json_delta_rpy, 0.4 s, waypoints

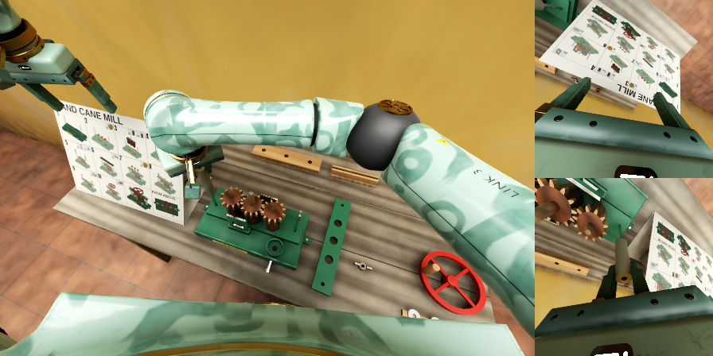R 412 182 221, 28 15 -95, -49 87 -1, 24. L 484 426 340, 15 1 -99, -1 100 1, 110. Base. Camera 125 5 621, 57 3 -82, 6 -100 0

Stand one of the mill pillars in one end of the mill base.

{"right": {"position": {"x": 0.2, "y": -0.4, "z": -44.8}, "rotation": {"roll": 0.0, "pitch": 0.7, "yaw": -0.5}, "grip": 0.18}, "left": {"position": {"x": -0.1, "y": -0.1, "z": 0.0}}}
